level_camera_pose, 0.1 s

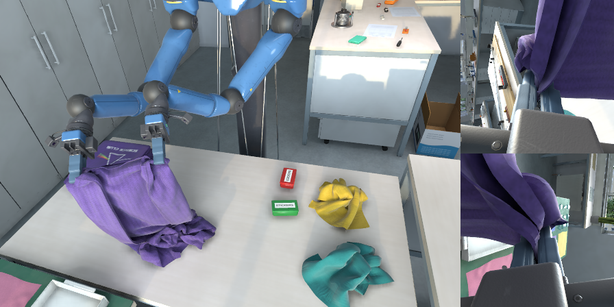R -447 518 574, 11 48 -87, 6 -88 -47, 8. L -237 519 629, 10 48 -87, -6 88 47, 8. Base. Camera 1713, -5 63 78, 100 8 0
R388630394511548413506412453008 L441630407510548413494588547008 B500500500

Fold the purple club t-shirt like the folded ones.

R392630400507548413504412452005 L446630411507548413496587548005
